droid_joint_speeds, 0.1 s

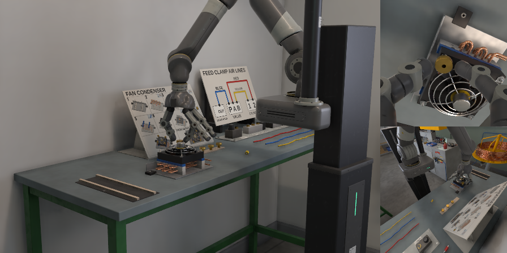R joints -13 31 31 121 -38 41 -152, 410 293 109, 0 0 -100, -90 -43 0, 29, tips 0 -27 176, 30 124 157, 0 25 179, -30 123 159. Torso joints 849. Base. Camera -866 1416 466, 72 -67 -18, -68 -73 0

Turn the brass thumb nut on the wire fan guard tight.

[-0.03, 0.05, -0.04, -0.01, -0.03, -0.04, 0.04, 0.85, 0.000, 0.041, 0.001, 0.000, 0.000, 0.000, 0.000, -0.059, -0.009, 0.000, 0.000, 0.000, 0.000, 0.000, 0.000, 0.00]
